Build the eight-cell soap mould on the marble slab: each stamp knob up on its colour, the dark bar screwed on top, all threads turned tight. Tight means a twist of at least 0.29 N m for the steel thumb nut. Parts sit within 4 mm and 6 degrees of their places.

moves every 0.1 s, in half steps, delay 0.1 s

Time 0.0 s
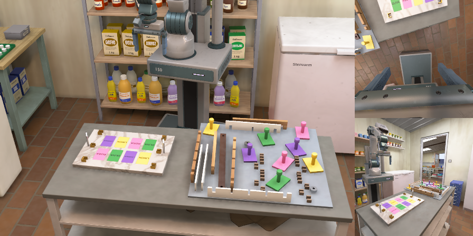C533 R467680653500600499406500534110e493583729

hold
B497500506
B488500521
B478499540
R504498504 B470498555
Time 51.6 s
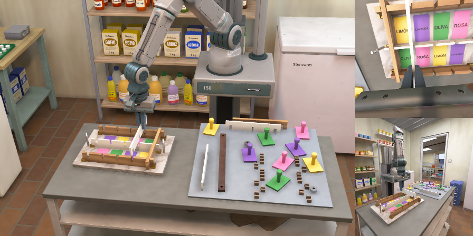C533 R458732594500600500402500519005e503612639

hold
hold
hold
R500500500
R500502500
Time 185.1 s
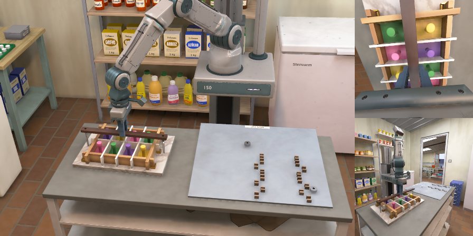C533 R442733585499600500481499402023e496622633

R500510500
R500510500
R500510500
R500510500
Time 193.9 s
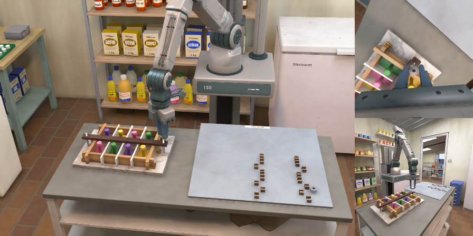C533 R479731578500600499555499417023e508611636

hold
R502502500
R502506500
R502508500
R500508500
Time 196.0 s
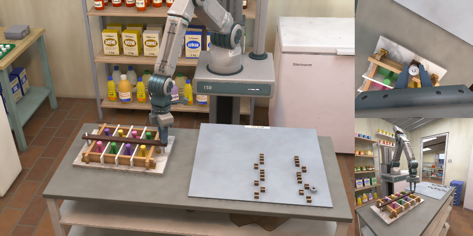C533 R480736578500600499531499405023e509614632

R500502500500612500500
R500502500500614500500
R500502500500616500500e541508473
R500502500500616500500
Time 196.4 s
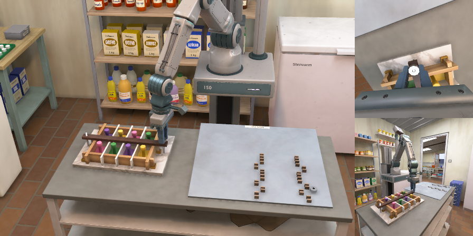C533 R480736578499600499454499411023e515614628

R500502500500614500500
R500502500500614500500
R500502500500616500500
R500502502500616500500e538516475
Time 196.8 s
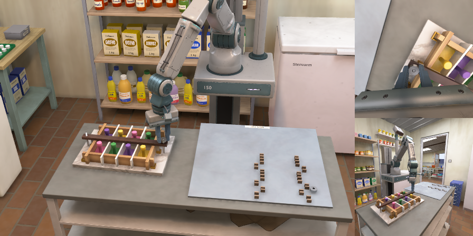C533 R479736578499600499404499473023e523616623

R500502502500614500500
R500502502500614500500
R500502502500614500500
R500502502500614500500e538522475
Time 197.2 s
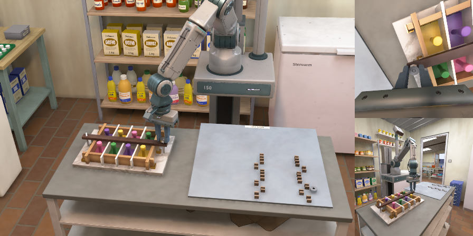C533 R479736578499600499414500552023e531619619

R500502502500614500500
R500502502500616500500
R500502502500616500500
R500502502500614500500
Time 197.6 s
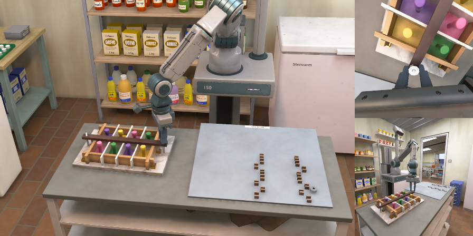C533 R479736578500600499480501598023e538623614

R500502502500614500500e534530477
R500502502500614500500
R500502502500614500500
R500502502500614500500
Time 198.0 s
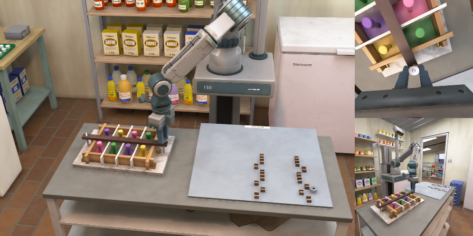C533 R479736578500600499557501582023e545628610

R500502502500614500500e528534483
R500502502500612500500
R500502502500596500500
R500502502500576500500
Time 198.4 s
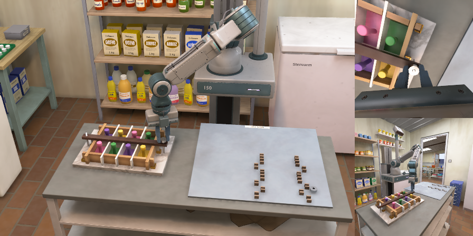C533 R479736578500600499599501516023e551634607

R500502502500544500500
hold
hold
hold
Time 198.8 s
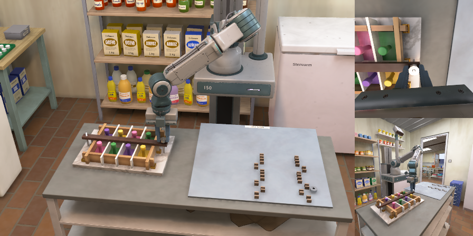C533 R480736578500600499599500490023e552636606

R498502500500500500511
hold
R500502500
R502500500500498500500
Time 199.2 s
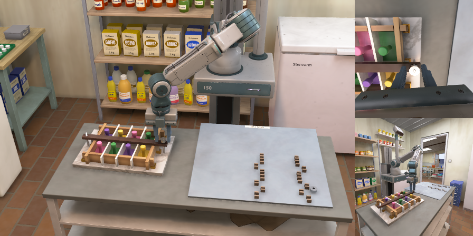C533 R479737578500600499599500489034e552637606

hold
R500500500
hold
hold
R500482500
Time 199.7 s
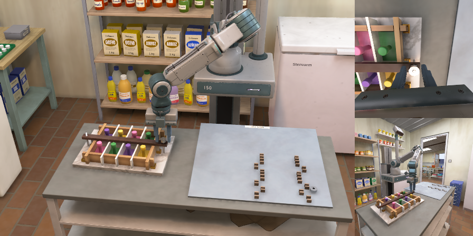C533 R479737578500600499599500490034e552637606

R502464500
R516460494500498500500e520482510
R536470485500496500500e534486509
R565478471500492500500e552488513
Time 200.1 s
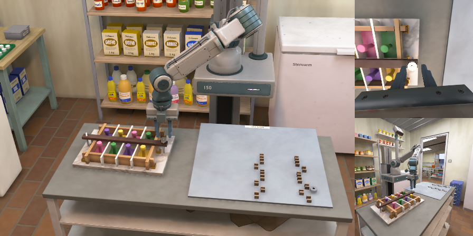C533 R481730577500600499600500491034e554634608

R593484460500486500500e566488519
R613490450500480500500e574490521
R623494446500476500500e574494523
R625498446500472500500e572498523
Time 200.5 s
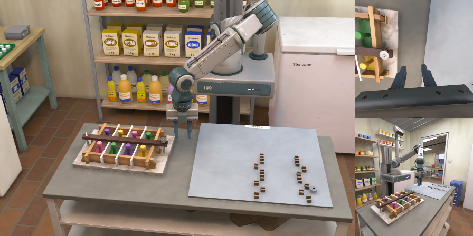C533 R501727569500600499600500502034e567631611

R627500446500468500497e566502523
R625502446500466500500e558506521
R625502446500464498500e552510517
R625504446500462498500
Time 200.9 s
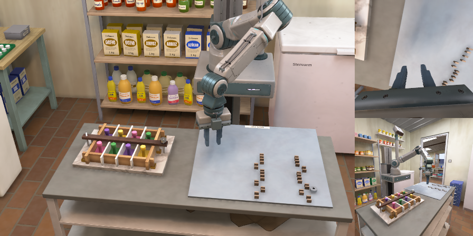C533 R528727557499600499597501525031e581632616

R625504446500462500500
R625506446500462500500
R625506446500462500500e536530505
R623510446500464500500e532538499
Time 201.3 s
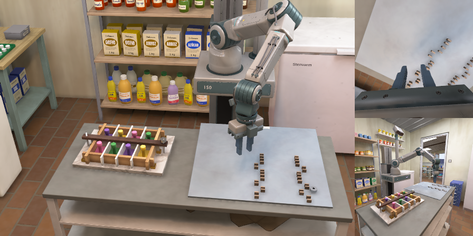C533 R554728546500600499586500550031e590635618

R625512444500466498500e528544497
R625514444498468498500
R625520446498470498500
R621526448500474500500
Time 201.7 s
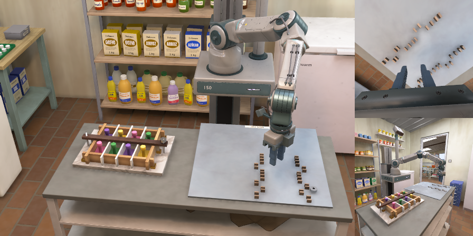C533 R580731535500600499572500570031e596644618

R611530450500478500500
R593536456500486498500
R573540465498492498500
R546540477498496498500
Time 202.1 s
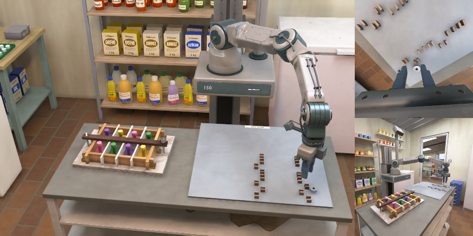C533 R602738526500600500561500579031e595659612

R522536488
R506522496
R500508498500500500500
hold
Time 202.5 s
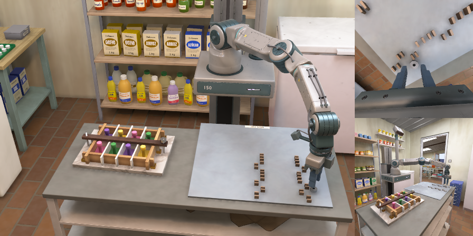C533 R607744523501600499560500580031e593668609

hold
hold
hold
R500518500
R502536500500498500500
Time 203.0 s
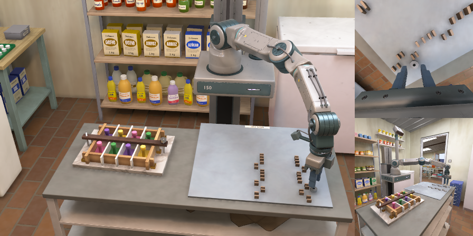C533 R607744523501600499560500580031e593668609

R502542500
R500532500
R498518500
hold
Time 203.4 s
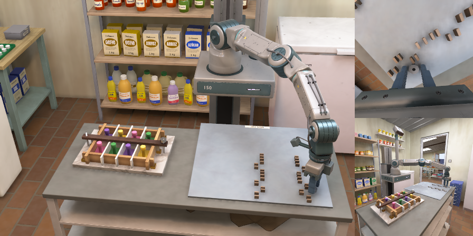C533 R607751523500600499559500581031e592673608

R500500500
R500498500500500500469
hold
R500500500
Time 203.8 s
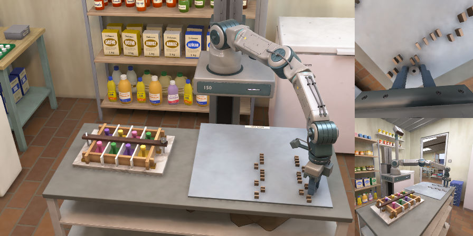C533 R607752523501600499559500581026e592673608

hold
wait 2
R500482500
R498464502
R488448506500498500500
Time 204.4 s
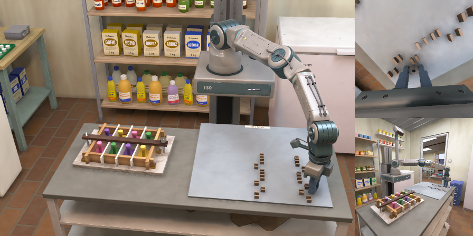C533 R607751523501600499559500580022e592673608

R476446510500494500500e518450518
R456446515500488500500
R434452523500482500500
R411458532500474500500
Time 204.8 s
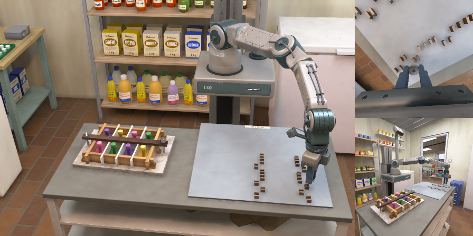C533 R603740525501600499556500583022e595662611

R393462538500464500500
R379466542502452500500
R373472544502442500500e466432509
R369480547502434500500
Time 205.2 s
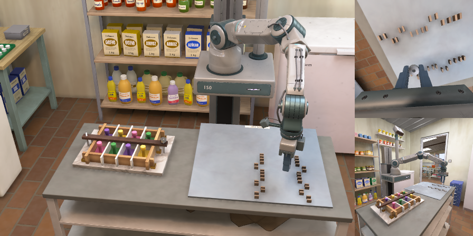C533 R581732532501600499534501594022e593645615

R369484547500426500500
R367486547500420500500
R369488547502416500500
R369490547502414500500e422456497
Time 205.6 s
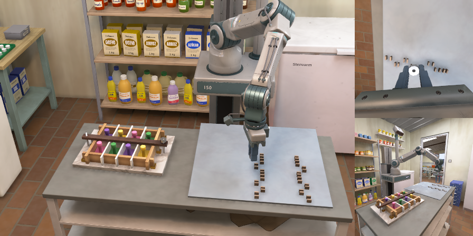C533 R554729542501600499483501599022e581632616

R369492545500410500500e418460500
R369494545500406500500e412464502
R369494545500402500500e406468504
R367496547500402500500e402474506
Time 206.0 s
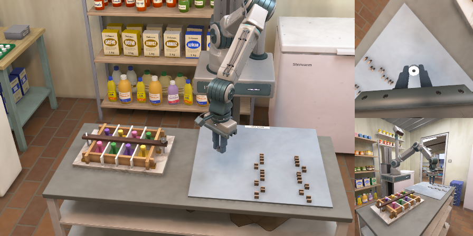C533 R526727551501600500428500569022e564623616

R367496547500402500500e400478508
R367498545500402500500e398484512
R369498545500400500500e396490514
R369498547500402500500e398494518
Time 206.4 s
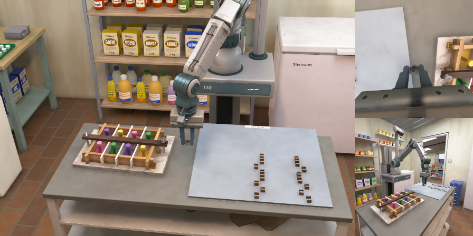C533 R499727560500600501400500506022e543618617

R369498547500404500500
R367500545500408500500
R367502545500410500500
R369502545498414500500
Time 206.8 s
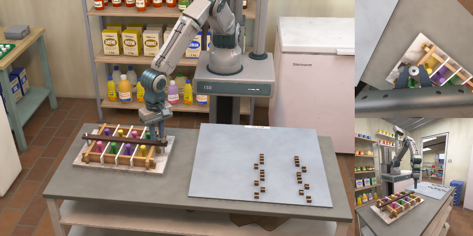C533 R471726570499600501419500442022e522618622

R369502545498418500500
R367500545498424500500e409532532
R367502545500430500500
R369504545500438500500
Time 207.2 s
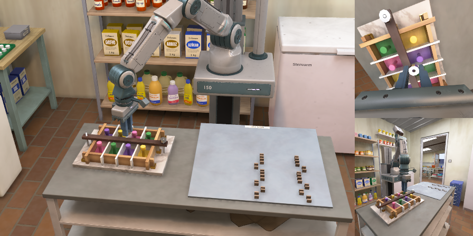C533 R444727579499600500465499406022e501623629

R371506544500444500500
R379510542498454500500
R393512538498464500500
R421514528498478502500
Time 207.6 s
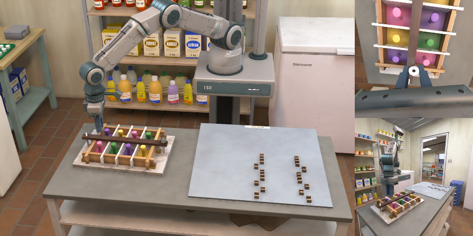C533 R417728588499600500505500400022e483634636

R448514517500488502500
R476508506500494502500
R492504502500498500500
hold
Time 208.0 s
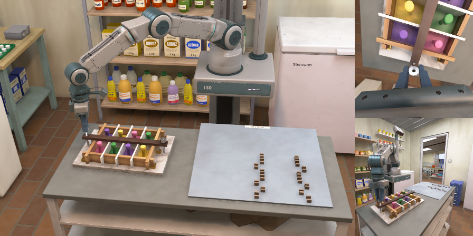C533 R405731592499600499516499401022e475644639

hold
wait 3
R500504500
R500506500
R500508500
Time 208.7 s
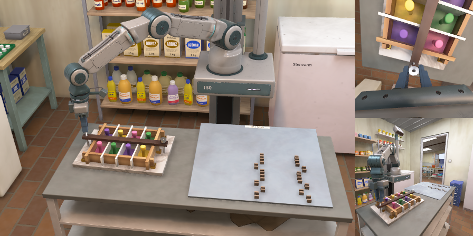C533 R405731592499600499516499401022e475644639

R502508500
R502510500
R500510500
R500510500
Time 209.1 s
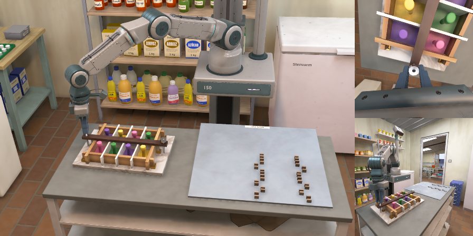C533 R405733592499600499516499401022e475645639

R500510500
R500510500
R500510500
R500510500
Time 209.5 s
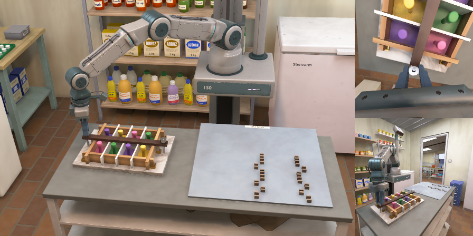C533 R405735592499600499516499401022e474646638

R500508500
hold
hold
R500504500500526500500
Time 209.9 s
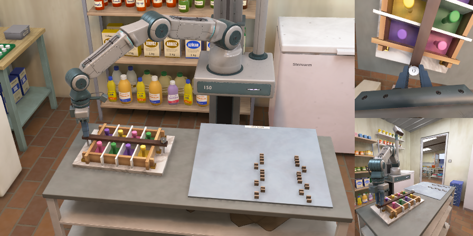C533 R405736592499600499516499401022e474647638

R500502500500558500500
R500502500500588500500
R500502500500604500500e514506478
R500502500500612500500
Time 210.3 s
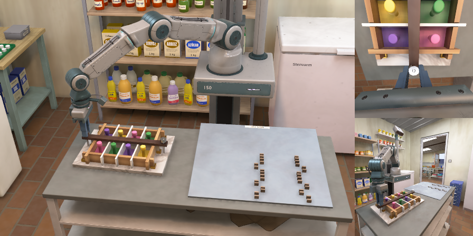C533 R405736592499600499480499402022e475647637

R500502500500614500500
R500502500500614500500
R500502500500614500500
R500502502500616500500
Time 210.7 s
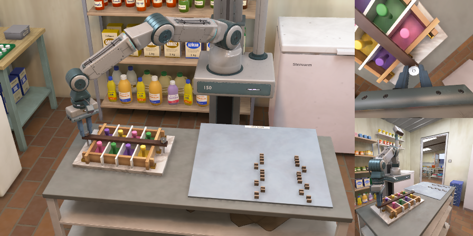C533 R405736592499600500416499446022e478648633

R500502502500616500500
R500502502500614500500
R500502502500614500500
R500502502500614500500e514512482
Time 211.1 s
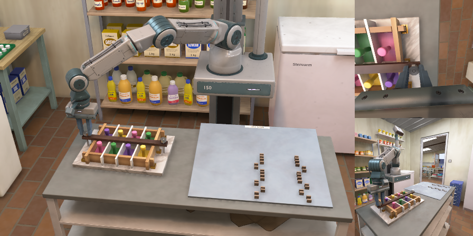C533 R405736592499600500403499525022e480650630

R500502502500614500500
R500502502500614500500
R500502502500616500500
R500502502500616500500
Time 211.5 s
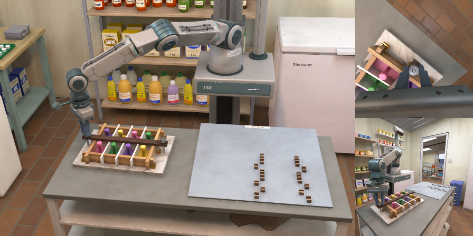C533 R405736592499600500452500587022e482652627

R500502502500614500500
R500502502500614500500
R500502502500614500500
R500502502500614500500e510514486
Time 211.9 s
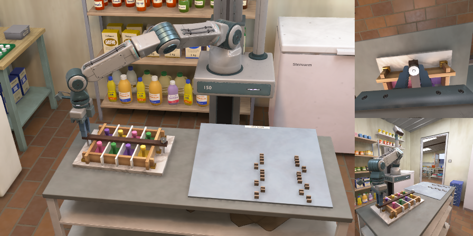C533 R405736592500600499531501595022e483654625

R500502502500614500500
R500502502500614500500
R500502502500616500500
R500502502500616500500
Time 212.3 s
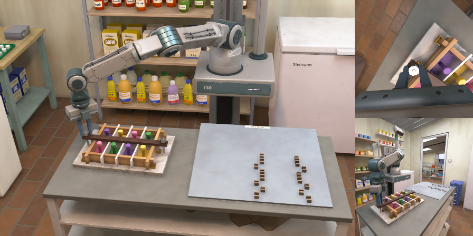C533 R405736592500600499590501543022e485656622

R500502502500612500500
R498502502500596500500
R498502502500574500500
R498500502500542500500e504510494
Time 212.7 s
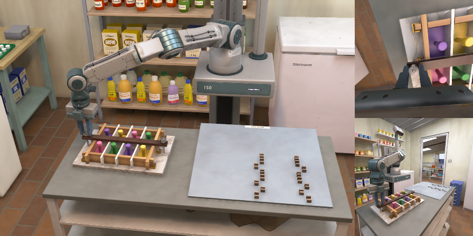C533 R405736592500600499595500467022e486658621

R498500502500516500500
hold
hold
R498502502500500500512
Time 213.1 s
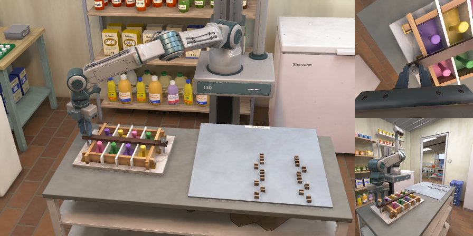C533 R405736592499600499587500450022e487659620

hold
R500500500
hold
R502494498500484500500
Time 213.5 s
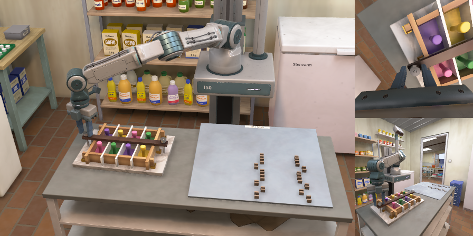C533 R404737593500600499586500450034e486659620

R500490500500460500500
R500488500500430500500
R498492500500406500500
R500498500500392500500
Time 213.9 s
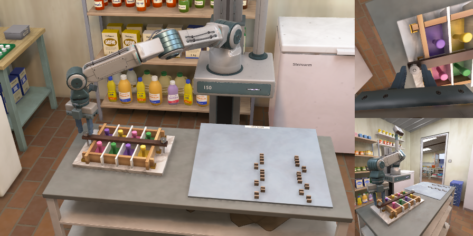C533 R405735593500600499597500474034e486657621

R500500500500386500500
R500500500500386500500
R500500500500386500500e496494506
R500500500500386500500
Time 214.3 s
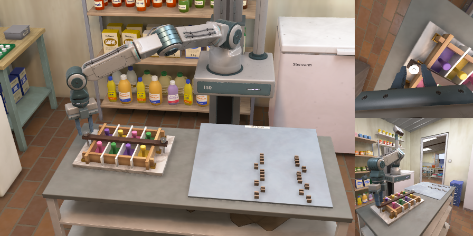C533 R404735592500600499586501551034e484655623

R500500500500386500500
R500500500500386500500
R500500500500384500500
R502500498500384500500
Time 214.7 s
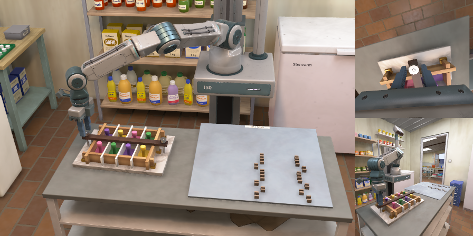C533 R404735592499600500522501598034e483653625

R500498500500386500500
R502498500500386500500e494492508
R500500500500386500500
R500500500500386500500
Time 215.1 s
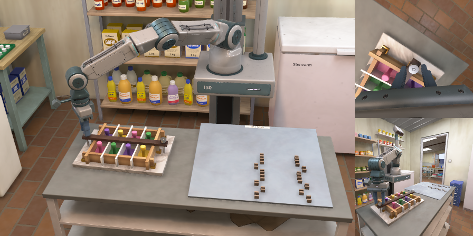C533 R405735592499600500443500582034e482651627

R500500500500386500500
R502500500500386500500
R502500500500386500500
R500500500500386500500e494494510
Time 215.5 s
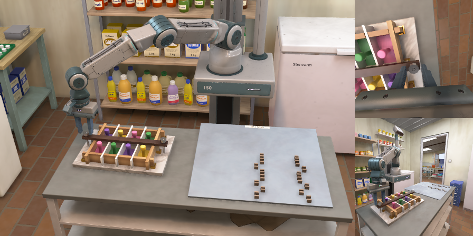C533 R405735592499600500401499515034e480649630

R500498500500384500500
R500500500500384500500
R500500500500386500500
R500504502500386500500
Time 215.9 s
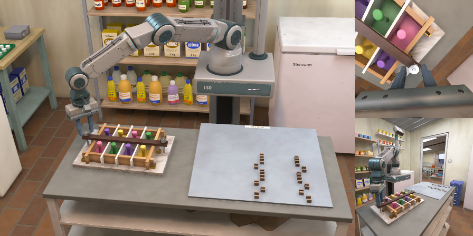C533 R405735592499600500422499438034e478648633

R500506500500386500500
R500506502500396500500
R500506500500412500500
R500506500498440500466
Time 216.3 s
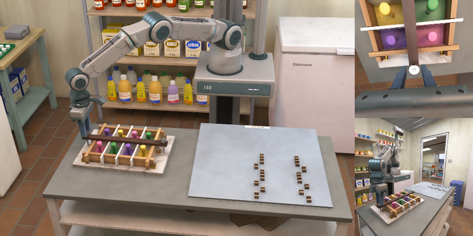C533 R405736593499600500489500401034e475647637

R500504500498472500500
R500500500
hold
R500500500500516500500
